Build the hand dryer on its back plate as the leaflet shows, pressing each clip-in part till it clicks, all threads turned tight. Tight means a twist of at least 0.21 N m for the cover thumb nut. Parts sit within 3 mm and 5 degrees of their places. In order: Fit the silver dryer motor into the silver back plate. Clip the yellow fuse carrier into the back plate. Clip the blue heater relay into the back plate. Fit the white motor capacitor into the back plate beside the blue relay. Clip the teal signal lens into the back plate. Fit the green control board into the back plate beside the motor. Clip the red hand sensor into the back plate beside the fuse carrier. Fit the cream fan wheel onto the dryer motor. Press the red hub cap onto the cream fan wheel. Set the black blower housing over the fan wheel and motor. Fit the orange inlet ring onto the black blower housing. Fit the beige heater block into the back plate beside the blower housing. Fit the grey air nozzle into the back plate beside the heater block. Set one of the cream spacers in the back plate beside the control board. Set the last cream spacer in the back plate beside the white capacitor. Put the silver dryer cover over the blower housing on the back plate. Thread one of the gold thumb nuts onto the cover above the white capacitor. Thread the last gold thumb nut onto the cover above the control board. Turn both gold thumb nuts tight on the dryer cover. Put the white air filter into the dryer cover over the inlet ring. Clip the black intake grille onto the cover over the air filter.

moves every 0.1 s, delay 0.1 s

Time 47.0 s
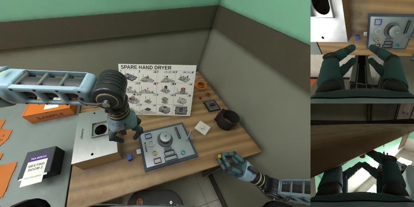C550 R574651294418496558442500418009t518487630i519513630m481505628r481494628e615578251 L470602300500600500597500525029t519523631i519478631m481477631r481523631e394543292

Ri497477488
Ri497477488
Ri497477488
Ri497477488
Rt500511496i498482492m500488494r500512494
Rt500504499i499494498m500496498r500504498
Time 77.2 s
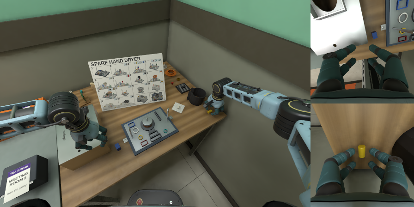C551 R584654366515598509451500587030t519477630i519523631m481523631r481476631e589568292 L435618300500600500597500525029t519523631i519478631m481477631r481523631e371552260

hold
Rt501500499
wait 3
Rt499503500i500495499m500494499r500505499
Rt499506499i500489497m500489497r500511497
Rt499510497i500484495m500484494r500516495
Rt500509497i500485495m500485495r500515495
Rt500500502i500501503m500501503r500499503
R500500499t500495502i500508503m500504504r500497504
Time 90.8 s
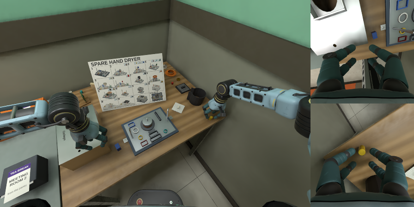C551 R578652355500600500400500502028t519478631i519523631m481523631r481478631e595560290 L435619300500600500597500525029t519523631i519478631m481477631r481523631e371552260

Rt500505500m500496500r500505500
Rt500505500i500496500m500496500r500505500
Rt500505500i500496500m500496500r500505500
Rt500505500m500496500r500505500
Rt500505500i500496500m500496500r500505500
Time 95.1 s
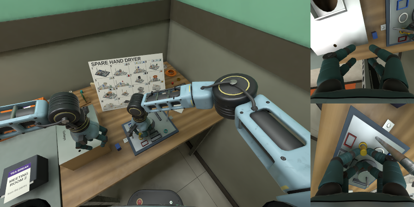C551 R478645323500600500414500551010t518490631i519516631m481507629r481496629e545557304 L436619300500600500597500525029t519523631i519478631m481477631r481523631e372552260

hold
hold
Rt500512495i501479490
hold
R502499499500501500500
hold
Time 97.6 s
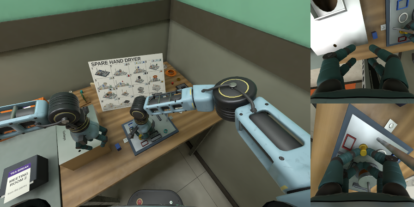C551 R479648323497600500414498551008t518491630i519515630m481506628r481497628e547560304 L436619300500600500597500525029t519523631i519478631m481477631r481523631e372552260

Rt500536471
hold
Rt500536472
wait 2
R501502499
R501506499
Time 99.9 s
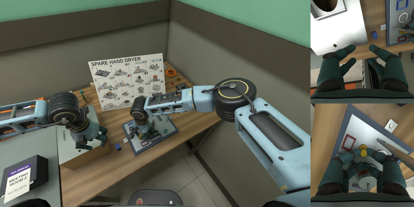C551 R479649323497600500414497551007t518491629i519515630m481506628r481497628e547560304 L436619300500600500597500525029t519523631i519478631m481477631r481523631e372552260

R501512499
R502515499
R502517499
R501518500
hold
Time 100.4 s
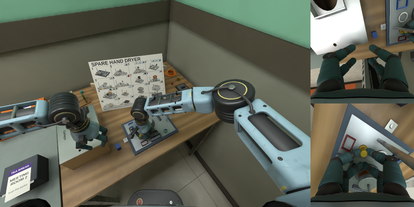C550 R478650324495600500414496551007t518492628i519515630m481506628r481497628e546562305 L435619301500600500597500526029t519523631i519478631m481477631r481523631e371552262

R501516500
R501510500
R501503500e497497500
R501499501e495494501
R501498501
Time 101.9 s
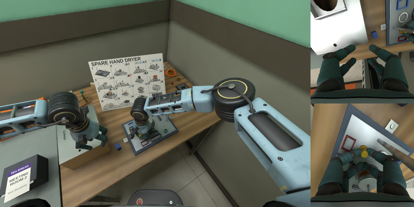C550 R478650324496600500414496551006t519493627i519516630m481506628r481497628e546561304 L436618301500600500597500525029t519523631i519478631m481477631r481523631e371552262

R502518502t499531476i500450450
Rt498521484i500455455
hold
R508505504t499489509i500504503m500501503r500499503
R508498504i500506503
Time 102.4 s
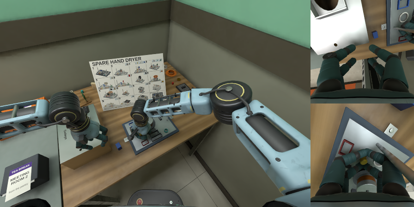C550 R477652323495600500414496551000t520504622i519511628m481506628r481497628e546563305 L436619301500600500597500526029t519523631i519478631m481477631r481523631e372552262

R508495504t499490508
R507494504t499492507m500496500
R507495504t498495504i500490497m500491496r500509496
Rt498497502i500487496m500489495r500511495
Rt497498501i500486495m500488494r500513494
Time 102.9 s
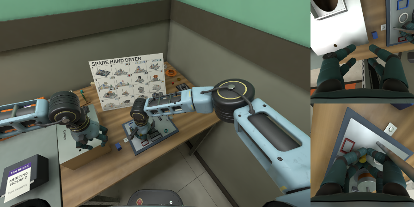C550 R478650323496600500414497551000t521503627i519515631m481507631r481495631e547561304 L436618301500600500597500525029t519523631i519478631m481477631r481523631e373552262

Rt497499501i500487495m500487494r500514493
Rt497500500i500486494m500486493
Ri500485494m500484492r500515492
R502500500500500500500t497501500i500483493m500483492r500517491
Ri500482492m500482490r500518490
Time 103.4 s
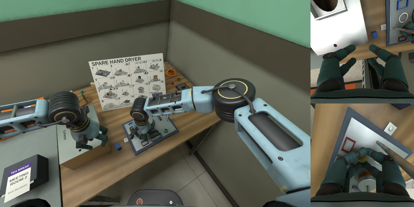C550 R478650323496600499414497551000t521503626i519513631m481507631r481496631e547561304 L436618301500600500597500525029t519523631i519478631m481477631r481523631e372552262

Rt498502499r500518489
Rt498503498i500482491m500481489r500519489
Rt498503497i500481490m500481488r500519487
Rt498499500i500488494m500487493r500513492
Rt499492503i500498499m500498498r500503498
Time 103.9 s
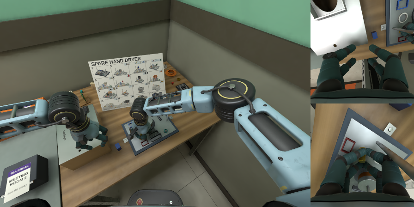C550 R478649322496600499414497551000t520502626i519512630m481506631r481496631e547561304 L436618300500600500597500525029t519523631i519478631m481477631r481523631e372552261

Ri500500499r500502498
Rt499498500i500492496m500490494r500510494
Rt499508495i500477487m500476484r500524484
Rt499509494i500476486m500476483r500524483
Rr500524483
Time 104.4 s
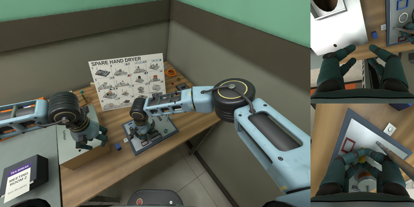C550 R478649322496600499414497551000t520500626i519510629m481506629r481496629e547561304 L436618300500600500597500525029t519523631i519478631m481477631r481523631e372552261

Rt499503498i500485492m500484490r500517489
Rt499488505i500506503m500507502r500493502
Rt499475505i500514502m500518502r500479502
Rt499474505i500514502m500518502r500479502
Rt499484502r500484501
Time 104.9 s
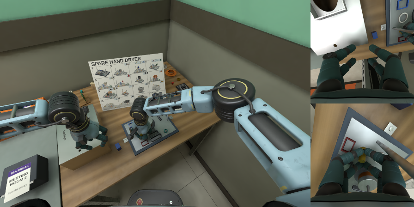C551 R478650322496600499414497551016t519485630i519517631m481515630r481486631e547561304 L436619300500600500597500525029t519523631i519478631m481477631r481523631e372552261

R501499499t500495500i500504500m500506500r500493500
Rt500498500i500499500m500501500r500497500
Rt500511497i500481494m500481494r500515495
Rt500524490i500463481m500463481r500534482
Rt500535481i500453463m500452463r500546464
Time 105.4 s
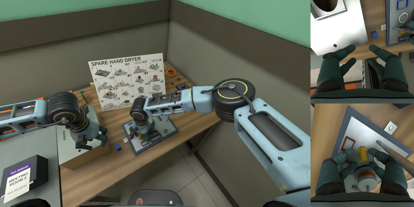C551 R478650322496600499414497551018t519480629i519515629m481516629r481486628e547561303 L436618300500600500597500525029t519523631i519478631m481477631r481523631e372552260

R501499500t500492504i500515505m500514505r500485505
R504500501t499483508i500522508
Rt499485507i500520508m500516507r500483507
R503499501t500494502r500490503
Ri500502500
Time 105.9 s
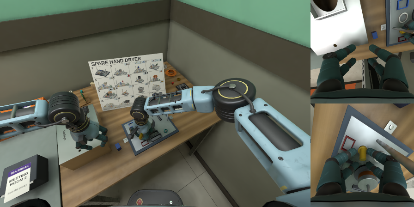C551 R478649323496600499414497551028t518478631i519522631m481520631r481481631e547561303 L436618300500600500597500525029t519523631i519478631m481477631r481523631e371552260

hold
Rm500501500r500496501
R501499499
Rr500496501
R503499504500500499500
R505498509501500497500r500495501
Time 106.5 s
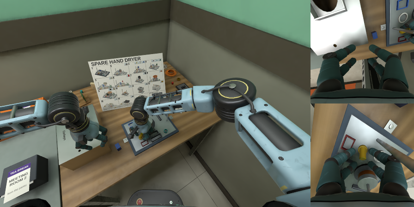C551 R478649323496600499414497551028t519478631i519522631m481522631r481480631e547560303 L436618300500600500597500525029t519523631i519478631m481477631r481523631e372552260

R505497509501500496500
L501499499
Rr500501500
R501499500
hold
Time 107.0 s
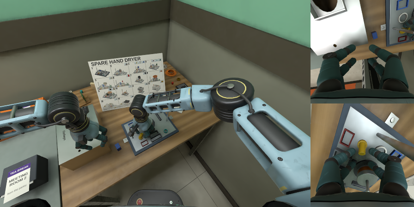C551 R479648326500600500414500551028t519478631i519522631m481522631r481476632e545560303 L436618300500600500597500525029t519523631i519478631m481477631r481523631e372552260

hold
Rt500506500i500495500m500494500r500506500
hold
Rt500506500i500495500m500494500r500506500
Rt500506500i500495500m500494500r500506500
Rt500506500i500495500m500494500r500506500
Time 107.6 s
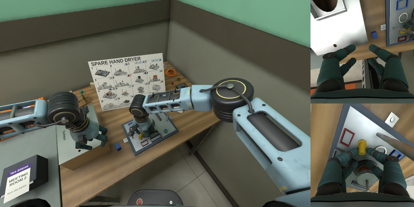C551 R479648326500600500414500551016t519485631i519517631m481516631r481483632e545560303 L436618300500600500597500525029t519523631i519478631m481477631r481523631e372552260

Rt500506500i500495500m500494500r500506500
Rt500502499i500497499m500497499r500503499
Rt500505497i500491496m500493496r500507496
Rt500509495i500486493m500489494r500511494
Rt500510495i500485493m500489494r500512494
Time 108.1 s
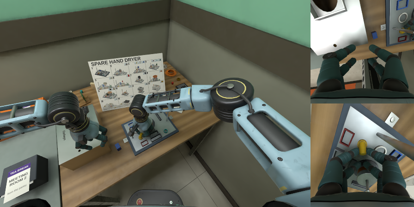C551 R479648326500600500414500551011t519487631i519515631m481507629r481492629e545560303 L436618300500600500597500525029t519523631i519478631m481477631r481523631e372552260

Rt500510496i500485494r500509496
Rm500493497
hold
hold
R501499498
R501499497
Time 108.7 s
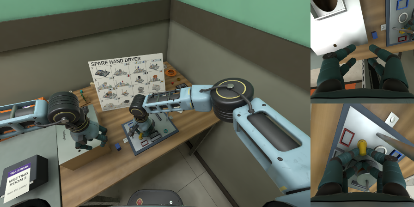C551 R479648326500600500414500551010t519488630i519515631m481506628r481494628e545560303 L436618300500600500597500525029t519523631i519478631m481477631r481523631e372552260

R500498496
R500498496
R500498496
R500498496
R500498496
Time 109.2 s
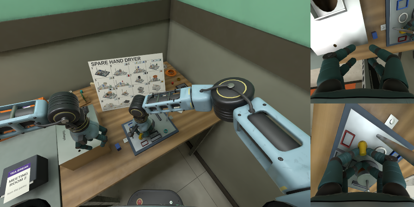C551 R479648325500600500414500551010t519488630i519515631m481506628r481494628e545560303 L436618300500600500597500525029t519523631i519478631m481477631r481523631e372552260

R499498495
hold
R499499495
hold
hold
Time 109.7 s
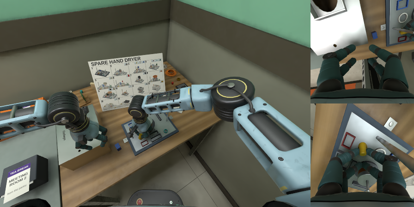C551 R478647324500600500414500551010t519488630i519515631m481506628r481494628e545559303 L436618300500600500597500525029t519523631i519478631m481477631r481523631e371552260

hold
R502496497501511498500
R504492496503523497500
R506491495506534494500e493488500
R506493495508539492500e486489499
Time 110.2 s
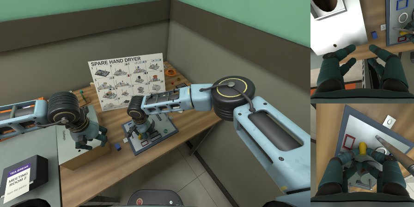C551 R479646323503600502425501566010t519488630i519515631m481506628r481494628e545558304 L436618300500600500597500525029t519523631i519478631m481477631r481523631e371552260

R506498495510537487500e473493496
R504501496511532484500
R503501497509521487500
R501500498
R501499499502504497500
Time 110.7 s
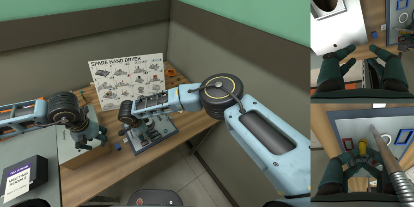C551 R481645322522597510456501590010t519488630i519515631m481506628r481494628e536556302 L436618300500600500597500525029t519523631i519478631m481477631r481523631e372552260

hold
hold
R501500498
R501501499501500500500
R501503499
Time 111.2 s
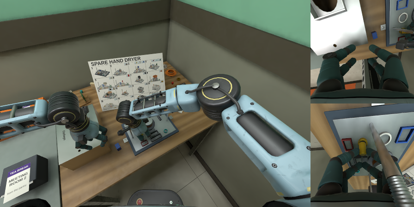C551 R481645322523597510457501590010t519488630i519515631m481506628r481494628e535556302 L436618300500600500597500525029t519523631i519478631m481477631r481523631e372552260

R502505500e503509499
R502506500e504512499
R503506501
R503505500
R502503500
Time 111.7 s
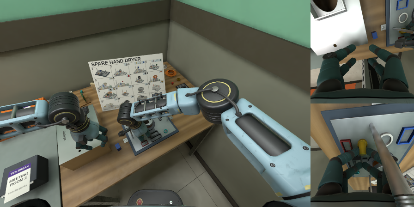C551 R481648322523597511457500590010t519488630i519515631m481506628r481494628e536560302 L436619300500600500597500525029t519523631i519478631m481477631r481523631e372552261

R501499499
hold
hold
hold
hold
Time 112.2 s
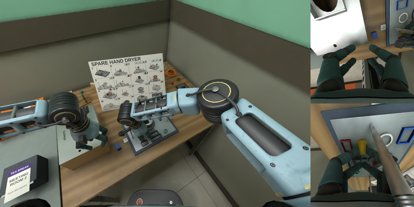C551 R481648322523597511457500590010t519488630i519515631m481506628r481494628e536560302 L436619300500600500597500525029t519523631i519478631m481477631r481523631e372552261

hold
R501500499500499501500t500508497i500486494m500494497r500506497
R500500499499499503500t500507498i500487495m500495498r500505498
R500500498499498504500t500506498i500489496m500496499r500503499
R499500498498498504500t500506498m500497499
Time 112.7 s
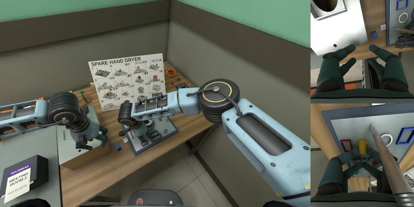C551 R481648322521597510456500590011t519487631i519515631m481506628r481493628e537560302 L436619300500600500597500525029t519523631i519478631m481477631r481523631e372552260

R499500498498498504500t500506498i500490496m500498499r500502499
R498500498498498504500t500505498i500491497
R498500497498497504500m500498499r500502499
R498501497498497504500
R498500498498497503500t500505499r500501500
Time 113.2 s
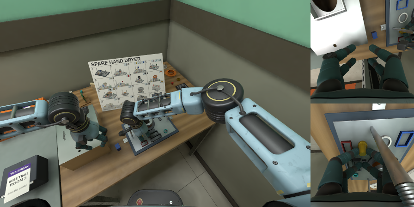C551 R480648322515599508453500588011t519487631i519515631m481506629r481493629e539560302 L436619300500600500597500525029t519523631i519478631m481477631r481523631e371552260

R499500498498498503500m500499500
Ri500492497
hold
hold
Rt500504498i500494498
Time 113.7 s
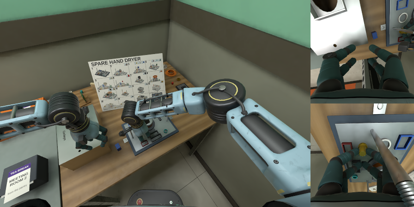C551 R480648322513599507452500588011t519487632i519515631m481507629r481492629e540560302 L436619300500600500597500525029t519523631i519478631m481477631r481523631e371552260

Rt500501500i500498500m500499500r500501500
Rt500499500i500501500m500501500r500499500
Rt500497500i500503500m500503500r500497500
Rt500495500i500505500m500506500r500494500
Rt500494500i500507500m500509501r500491501
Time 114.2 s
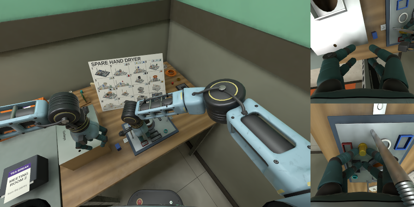C551 R480648322513599507452500588017t519484632i519518631m481509629r481490629e540560303 L436619300500600500597500525029t519523631i519478631m481477631r481523631e372552260

Ri500503500m500509502
Rt500498499i500499500r500494501
Ri500498500m500504501r500496501
hold
Rm500502500
hold
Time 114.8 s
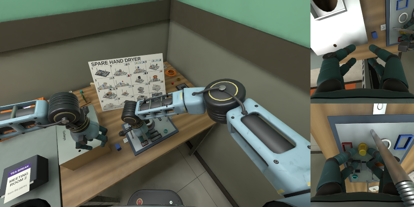C551 R480648322513599507452500588023t519480631i519519631m481519631r481481631e540560302 L436619300500600500597500525029t519523631i519478631m481477631r481523631e372552260

R501499499500498501500
R500493501498487504500
R499488503496474507500
R498487506494463509500e516495504
R497489506492459509500e515498502
R498493505494468507500
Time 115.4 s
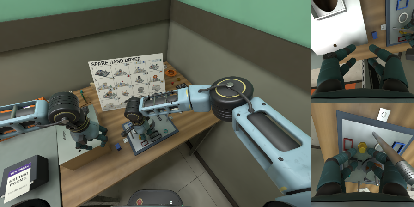C551 R478645323503600503426500567023t519480631i519519631m481519631r481481631e545559304 L436619300500600500597500525029t519523631i519478631m481477631r481523631e371552260

hold
R500499500
hold
hold
hold
Rt500504500i500495500m500495500r500504500
